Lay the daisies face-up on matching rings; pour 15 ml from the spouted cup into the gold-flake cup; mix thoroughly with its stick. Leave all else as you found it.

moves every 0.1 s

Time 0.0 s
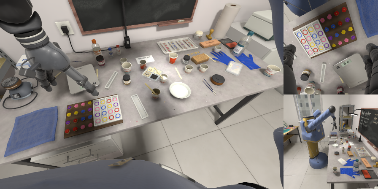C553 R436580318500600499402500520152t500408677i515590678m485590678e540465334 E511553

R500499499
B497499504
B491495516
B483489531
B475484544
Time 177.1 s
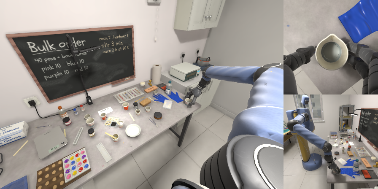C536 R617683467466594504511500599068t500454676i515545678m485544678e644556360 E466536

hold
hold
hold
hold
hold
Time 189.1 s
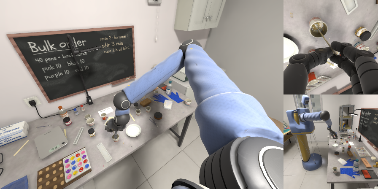C536 R453664374463584539408462494000t500494676i515509678m485508677e563540399 E466536

R490499486
R498499484
R508498488
R514498495
R514499504
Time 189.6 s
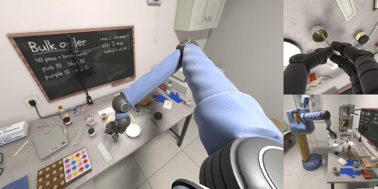C536 R455664370463584539408462494000t500494676i515509678m485508677e560540399 E466536

R510499511
R501499513e518502498
R491498509e504498499
R485498502
R484499493
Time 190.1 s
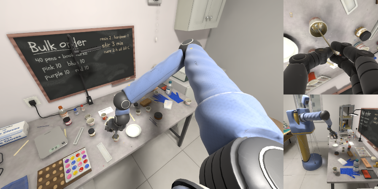C536 R452664374463584539408462494000t500494676i515509678m485508677e563540399 E466536

R491499486
R499498484
R508498488
R514499495
R514499504
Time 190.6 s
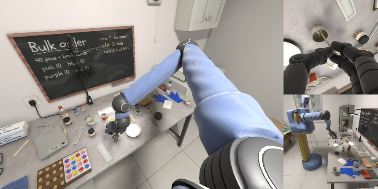C536 R454664370463584539408462494000t500494676i515509678m485508677e560540399 E466536

R510499511e527502497
R500498513
R491498509
R486499501
R485499493
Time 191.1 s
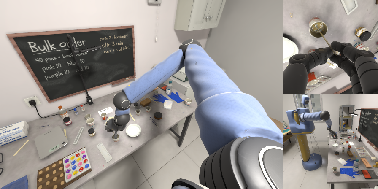C536 R452664374463584539408462494000t500494676i515509678m485508677e563540399 E466536

R490498486
R498498484
R508499488
R514499495
R514498504e525503498
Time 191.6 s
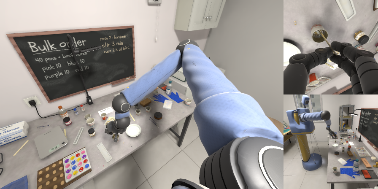C536 R454664369463584539408462494000t500494676i515509678m485508677e560540399 E466536

R510498511e528502497
R501499513e519502498
R492499510
R486498502
R484498492
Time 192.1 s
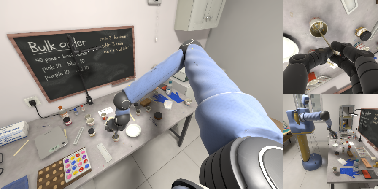C536 R452664374463584539408462494000t500494676i515509678m485508677e563540399 E466536

R490499486
R499499484
R508498488
R514498495
R514499504e525504498
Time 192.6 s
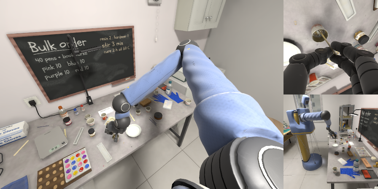C536 R454664370463584539408462494000t500494676i515509678m485508677e560540399 E466536

R510499511e527502497
R500498513
R491498510t500503499i500495498
R486499502
R485499492
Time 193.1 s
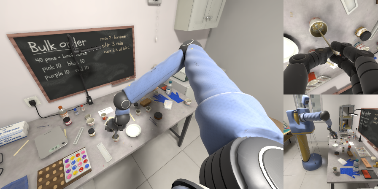C536 R452664374463584539408462494000t500494676i515508677m485507677e564540399 E466536

R490498486
R498498484
R508499488e502500500
R514499495
R514498504
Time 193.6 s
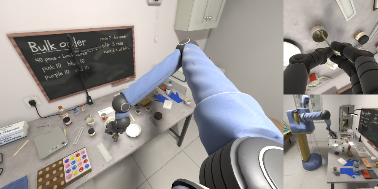C536 R455664370463584539408462494000t500494676i515508677m485507677e560539399 E466536

R510499511
R500499513
R491498510
R486498501
R485499492e481497502
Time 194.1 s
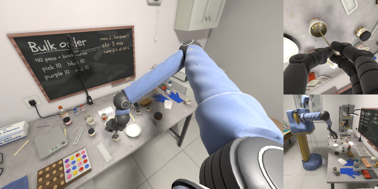C536 R452664374463584539408462494000t500494676i515508677m485507677e564541399 E466536

R491499487
R498498485
R501498489
hold
R500499499
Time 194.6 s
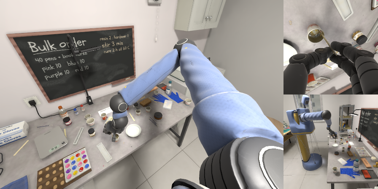C536 R451664370463584539408462494000t500494676i515508677m485507677e557539400 E466536

hold
hold
R506498497
R512498497
R513499504
